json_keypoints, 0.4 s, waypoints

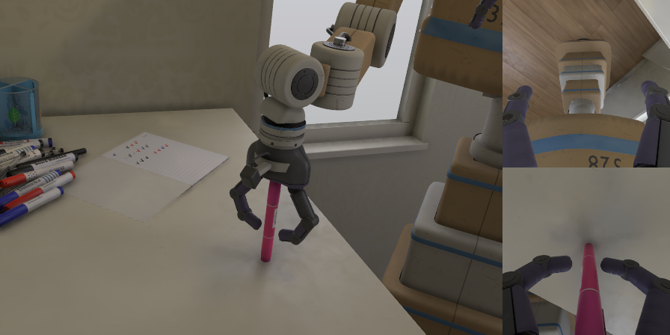R 553 -292 49, 1 0 -100, -14 -99 0, 30, tips 0 -23 130, 0 23 130. L 281 -32 344, 0 0 -100, 0 -100 0, 126, tips 0 75 146, 0 -74 147. Camera 1169 -72 482, -82 -35 -45, -42 90 9
{"right": {"points": [552.3, -292.3, 168.7, 557.0, -267.5, 48.7, 550.0, -317.1, 48.6], "thumb": [0.0, -23.4, 129.9], "index": [0.0, 23.3, 130.1]}, "left": {"points": [281.4, -31.7, 463.7, 281.2, -104.7, 343.7, 281.2, 41.4, 343.8], "thumb": [0.0, 74.6, 146.0], "index": [0.0, -74.1, 146.5]}}

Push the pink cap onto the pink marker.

{"right": {"points": [547.5, -293.3, 149.2, 551.6, -268.6, 29.3, 544.6, -318.2, 29.2], "thumb": [0.0, -23.3, 129.9], "index": [0.0, 23.6, 130.0]}, "left": {"points": [282.0, -32.2, 463.9, 281.8, -105.0, 343.8, 281.7, 41.1, 344.1]}}
